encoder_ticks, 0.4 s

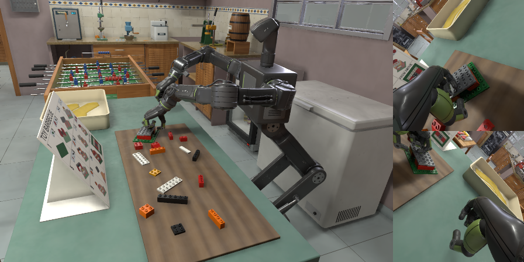R joints 110 63 -108 116 75 -55 40, 487 -226 87, 1 0 -100, 94 34 0, 13, tips 17 27 107, 17 67 108, 6 43 74, -10 40 67, -22 39 60. L joints 100 27 -106 95 66 -56 62, 559 48 43, -1 0 -100, -96 29 1, 13, tips 17 -27 106, 17 -67 107, 6 -44 71, -10 -41 63, -22 -40 57. Torso joints 344. Base. Camera 606 1221 581, -19 -89 -42, -98 19 4
3302,2760,815,3371,2897,1418,2507,13,17,27,107,17,67,108,6,43,74,-10,40,67,-22,39,60,3190,2359,838,3132,2794,1409,2755,13,17,-27,106,17,-67,107,6,-44,71,-10,-41,63,-22,-40,57,344,0,0,2048

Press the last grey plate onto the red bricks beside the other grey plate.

3300,2757,815,3365,2901,1419,2504,13,17,27,107,17,67,108,6,44,74,-10,40,67,-21,39,59,3163,2349,811,3118,2763,1441,2775,14,17,-27,107,17,-68,109,6,-44,74,-10,-41,65,-22,-40,59,343,0,0,2048
